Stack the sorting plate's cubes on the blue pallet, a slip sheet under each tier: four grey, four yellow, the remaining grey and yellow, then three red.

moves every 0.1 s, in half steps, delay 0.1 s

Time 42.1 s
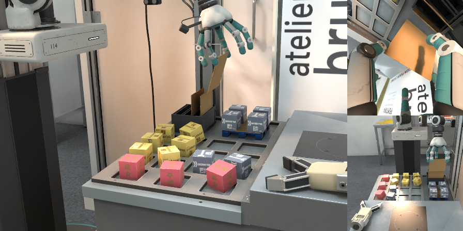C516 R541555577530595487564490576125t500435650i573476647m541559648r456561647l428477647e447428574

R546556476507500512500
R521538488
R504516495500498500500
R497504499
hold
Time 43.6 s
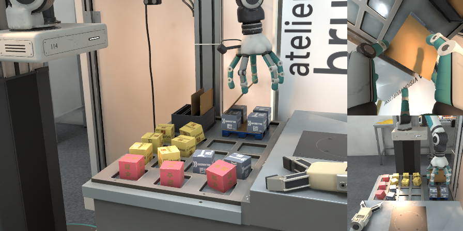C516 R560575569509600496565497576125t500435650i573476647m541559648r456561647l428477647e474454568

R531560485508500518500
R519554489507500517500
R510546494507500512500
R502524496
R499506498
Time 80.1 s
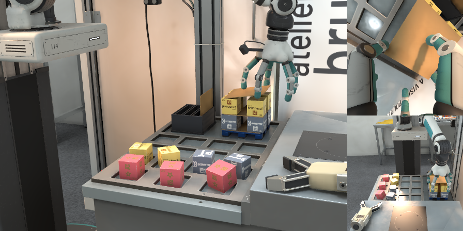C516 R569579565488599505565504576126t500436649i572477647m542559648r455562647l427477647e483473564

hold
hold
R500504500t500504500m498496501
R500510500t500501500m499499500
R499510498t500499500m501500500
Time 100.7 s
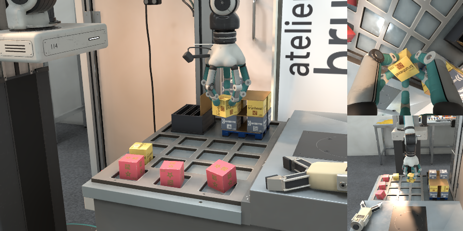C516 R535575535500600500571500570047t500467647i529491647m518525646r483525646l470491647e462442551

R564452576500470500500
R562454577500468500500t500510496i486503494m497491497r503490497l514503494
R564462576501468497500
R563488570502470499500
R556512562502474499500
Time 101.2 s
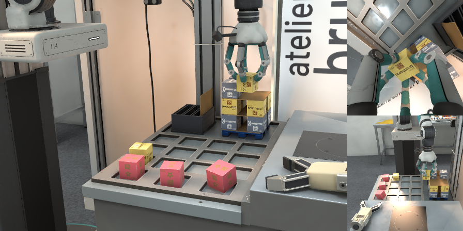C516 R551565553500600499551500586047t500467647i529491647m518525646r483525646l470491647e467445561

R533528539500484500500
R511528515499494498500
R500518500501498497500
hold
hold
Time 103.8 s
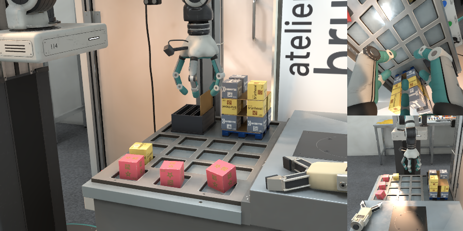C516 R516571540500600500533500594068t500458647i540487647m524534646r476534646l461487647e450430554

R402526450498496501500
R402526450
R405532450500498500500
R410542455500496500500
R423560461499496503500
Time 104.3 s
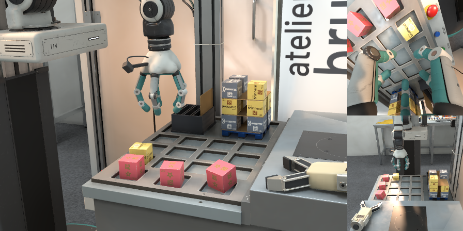C516 R489580526501600500530500595068t500458647i540487647m524534646r476534646l461487647e443428546

R438570468498496501500
R461560481
R482542492
R495520499
R498506501
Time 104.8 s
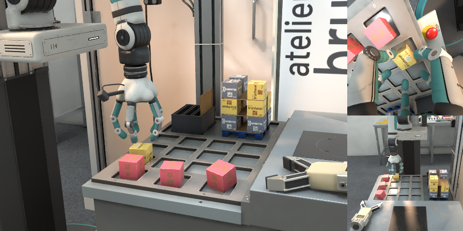C516 R475595519501600500527500596068t500458647i540487647m524534646r476534646l461487647e448435535

hold
hold
R499512498t500502500i498501499m500499500r501499500l502501499
R500524496500502500500t500505500i495502499m498496500r502496500l506502499
R500530496i495502500l505502500
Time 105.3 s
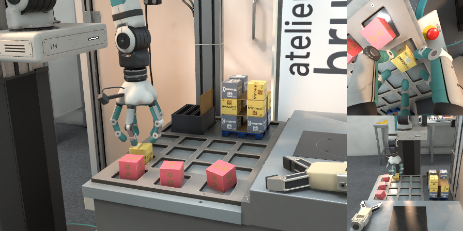C516 R475597519501600500527500596067t500458647i540487647m525534646r476534646l461487647e450437535

R499528498t500505500m497497500r502496500l504502500
R498520501t500505500i496501500m497497500r503497500l504501500
R498510501t500505500i495502500m497497500r503497500l505501500
R498504501t500505500i495502500m498496500r503497500l504501500
R497502499t500499500i495502500m498496500r503496500l504502500
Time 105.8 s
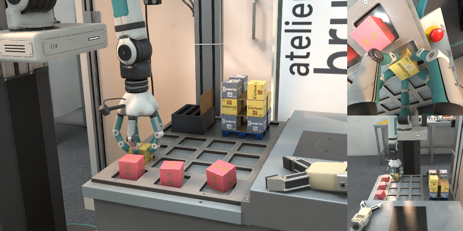C516 R475603518500600500528500596054t500466647i533489647m521529646r479529646l468489646e454442532

Rt500499500i495502500m501500500r499500500l500501500
Rt500503499i497501499m499498499r501498499l503501499
Rt500508498i493502497m496494497r504494497l508502497
Rt500511497i489504495m493490496r507490496l512504495
R500496500i488504495m493489496r507489496l513504495
R498482501i488503495
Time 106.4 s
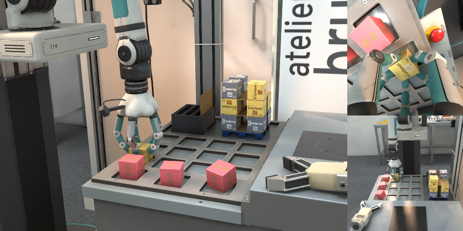C516 R475604518500600500528500596050t500468647i530491646m519527646r481527646l470491646e454442532

R502464503t500509496m495490496
R527446519m497491497r504490496
R553434537500502500500
R572434549
R579440554503502501500
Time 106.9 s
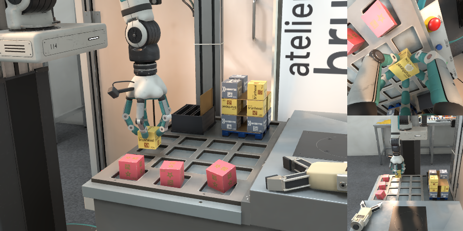C516 R483591524501600499529501596048t500468646i529491646m517527646r483526646l470491646e450435539

R583444556503504501500
R583444556m498490496r503490496l512503495
R582444555502502499500
R582444555502502499500
R582444555502504499500
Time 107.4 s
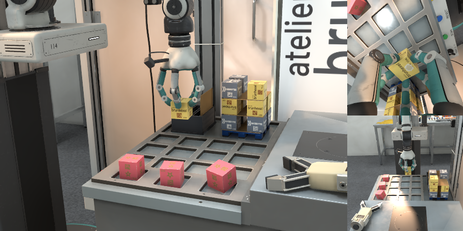C516 R506577538500600500531500595047t500468646i529490646m518526645r483526646l470491646e449430552

R582444555
R582444555502502499500m498490497r502490496
R582444555500502500500
R582444555500504500500
R582444555i488504495m499490497r501490497
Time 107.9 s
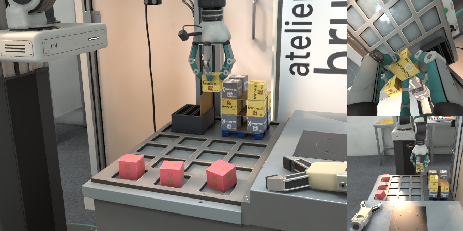C516 R528562553500600499534501594048t500468646i529490646m518526645r483526645l470491646e452431561

R582444555501502497500
R582446555501504497500
R584456555
R585476557502502499500
R576518553502502499500
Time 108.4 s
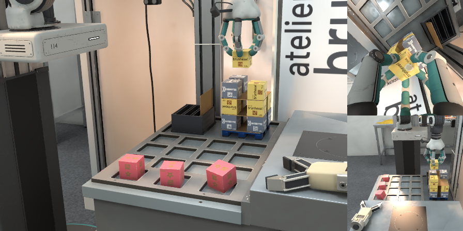C516 R551549568500600499537501593048t500468646i529491646m518526645r482526646l470491646e459437567

R564558544502504499500
R547584531
R533588522501502497500
R518570511t500510496m500490497r500489497l512502495
R505546504
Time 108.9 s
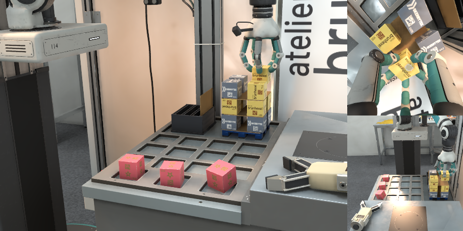C516 R566566578500600500539500592048t500468646i529491646m518526645r482526646l470491646e474455572

R499520498
R497506499
hold
hold
R497504499497502502500t500505498i494502498m500495499r500495499l506502498
R500510500t500500501i499500500m500499500r500499500l501500500
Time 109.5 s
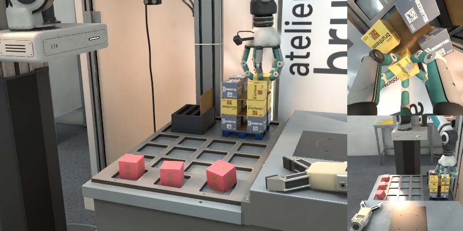C516 R566571578501600500539500592048t500468646i529491646m518526645r482526646l470490646e476458572

R501510502497500502500t500499500i501500500m500501500r500501500l499500500
R497506499498500501500m501501500r499501500
Rt500500499i501500500l499500500
R497496499t500499500m502501500r498501500
R497484499t500495500i505498500m504504500r496504500l495498500
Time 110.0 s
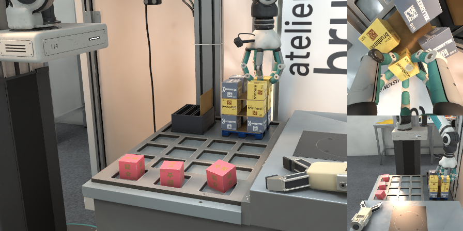C516 R567573578499600497540503592052t500466647i531490647m518528646r481528646l468490646e477461573

R496468500t500491500i509497500m507507500r494507500l491497500
R485450502499504489500t500489500i512496500m508509501r493509501l489496500
R470442503495506480500t500489500i512496500m508510501r492510501l488496500
R451450507493508472500t500490500i512496500m508510501r492510501l489496500
R438468508493510467500t500490500i511496500m507510500r492510500l489496500
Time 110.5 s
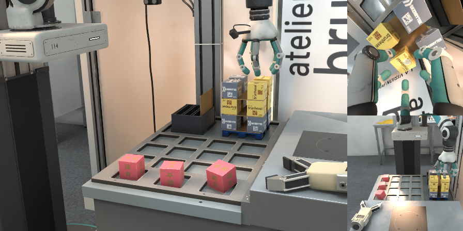C516 R564564579506600496542501591075t500454647i542486647m527537647r474536647l458486647e471451573

R431484507492512466500t500489500i512496500m507510500r493510500l489496500
R430494510493512467500t500489500i512496500m507510500r493510500l488496500
R439502510494510473500t500489500i512496500m507510500r493510500l488496500
R449502508496506477500t500489500i511496500m507510500r493510500l488496500
R455502505495506480500t500489500i511496500m507510500r493510500l489496500
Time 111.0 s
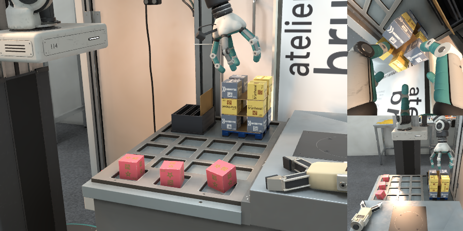C516 R549560581534593487550494586110t500437647i560481647m537551647r463551647l441481647e453432576

R456502507496506481500t500490500i510497500m506508500r494508500l490497500
R459502505496506484500i507498499r496505499
R461502504496506484500
R463504503497506483500
R462508506497506483500
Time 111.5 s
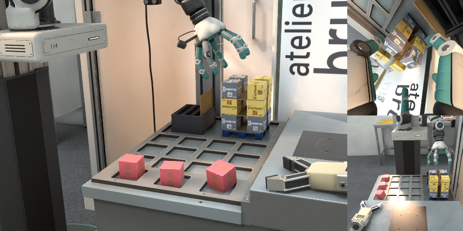C516 R538561583549585481552488584136t500424647i572477647m545562647r455562647l428477647e446428578

R463516503496508481500
R463520503495508480500
R464526505494508478500
R465542504494510473500
R470552503495510471500
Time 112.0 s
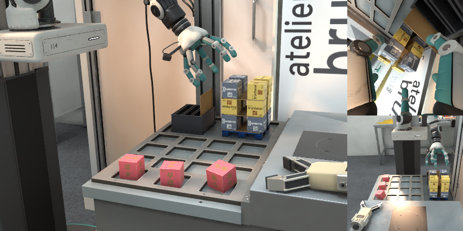C516 R529566584562575475555482582137t500424647i573476646m545562647r455562646l428476647e446429583

R481546504495506480500
R491532500
R496516498501500497500
hold
hold
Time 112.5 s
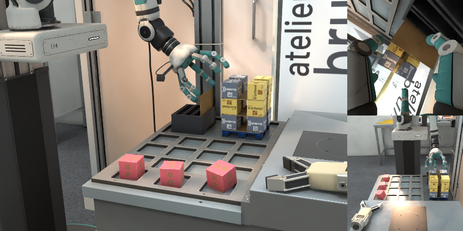C516 R526576585571564470555476580137t500424647i573476646m545562647r455562646l428476647e455437591

hold
R500508500
R501518502
R501524502
R498520501
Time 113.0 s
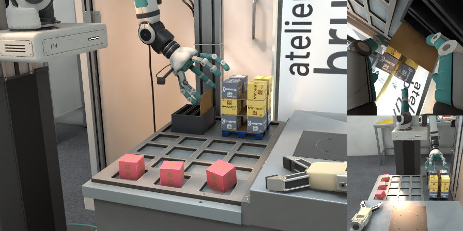C516 R526578585571564470555476580137t500424647i573476646m545562647r455562646l428476647e456439592

R497512499
hold
hold
hold
Rt500507501m497496501
hold
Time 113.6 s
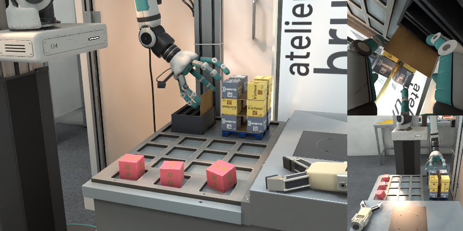C516 R526581585571564470555476580137t500424647i573476646m545562647r455562646l428476647e458442593

Rt500507501m497496501
Rt500507501m497496501
Rt500507500m497496500
Rt500506500m497496500
Rt500507500
Rm498496501
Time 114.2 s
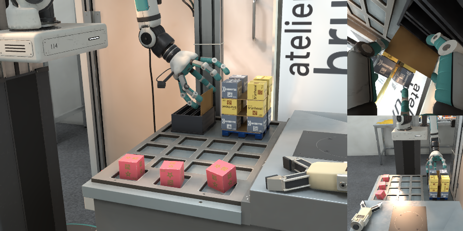C516 R526581585571564470555476580126t500434648i573476646m541558648r455562646l428476647e458442593

Rt500507500
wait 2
R497484499
R497466499
R497442499
R501424497
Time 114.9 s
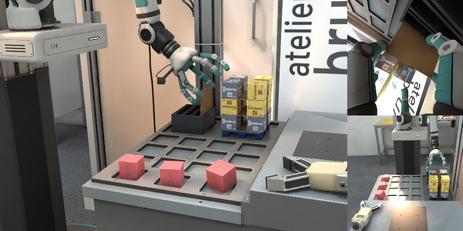C516 R526576585571564470555476580126t500436648i573476646m542559648r455562646l428476647e456439592

R513416490503502510500
R524422486509502520500
R529436486510500522500
R527450487509500520500
R525458488508500518500
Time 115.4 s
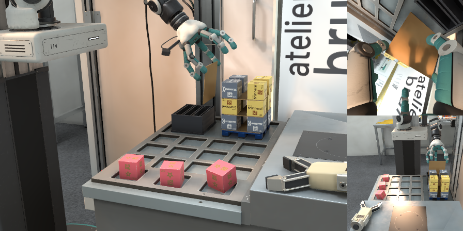C516 R531558582561574473559480578126t500436648i573476646m542559648r455562646l428477647e441426582

R524460489507498517500
R523462487507498517500
R523462487507500517500
R523462487507500517500
R523464487507500517500
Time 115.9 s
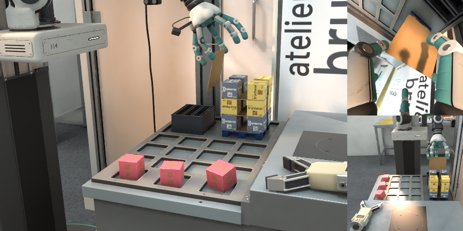C516 R537548579549585479562484577126t500436648i573476646m542559648r455562646l428477647e437422576

R531466482508500518500
R539466480508500523500
R549470477509500525500
R561484470511500528500
R563498469513498527500
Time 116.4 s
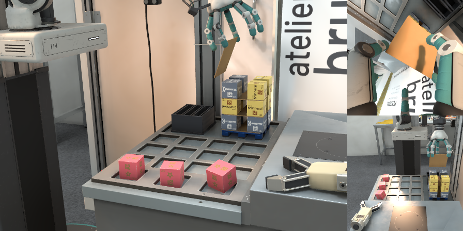C516 R547540575531594486564490576126t500436648i573476646m542559648r455562646l428477647e442425573

R541510479510498517500
R516514491504500507500
R501506497
hold
hold
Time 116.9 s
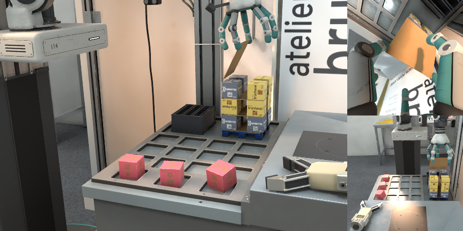C516 R555543571519598492565493576126t500436648i573476646m542559648r455562646l428477647e453432570

hold
R496504500
R494510501502500499500
R502512496504500502500
R515512489504500507500
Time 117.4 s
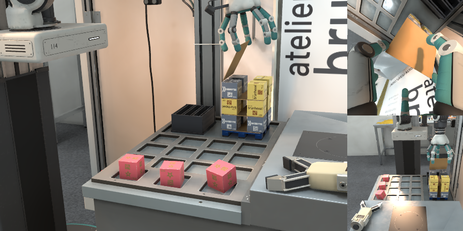C516 R555544571520598492565493576126t500436648i573476646m542559648r455562646l428477647e453432570

R532520484505498513500
R544532480508500518500
R547546478509500520500
R545554479510500522500
R537558484510500522500
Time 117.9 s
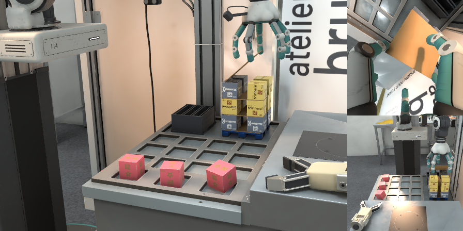C516 R565553567504600499566498576126t500436648i573476646m542559648r455562646l428477647e467445567

R527560487509500520500
R516554491507500517500
R508544493507500512500
R502524496
hold
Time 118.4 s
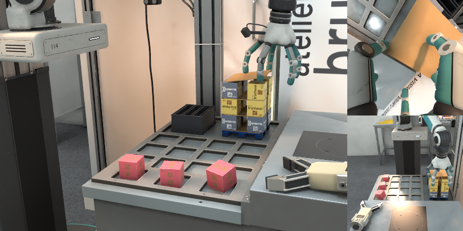C516 R570568565488599506565503576126t500436648i573476646m542559648r455562646l428477647e481468564

hold
R497498499500500500500
R497498499
hold
Rt500504500m498496501
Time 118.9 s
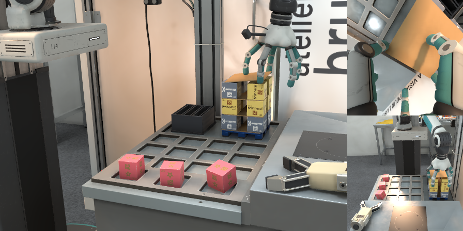C516 R570568565488599506565503576126t500436648i573476646m542559648r455562646l428477647e482470564

R498502501t500501500m499499500
R500506500t500499500m500501500
R499508498i501500500r499501500l499500500
R497502499t500499500i502499500m501500500l498499500
Rt500499500m501500500r499502500
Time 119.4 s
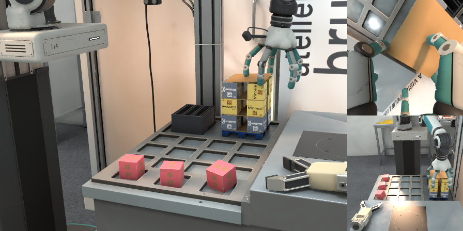C516 R571570565488599506565503576128t500435648i573476646m542561648r454562646l427476647e482471564

R497494499t500497500i504499500m502502500r498503500l496499500
R497480499498500497500t500490500i504499500m504505500r497504500l495499500
R497462499496500493500t500488499i502499500m505505499r498502500l497499500
R494444501495500487500t500490499r500501500
R493438499494500485500t500494499r501499500l501500500
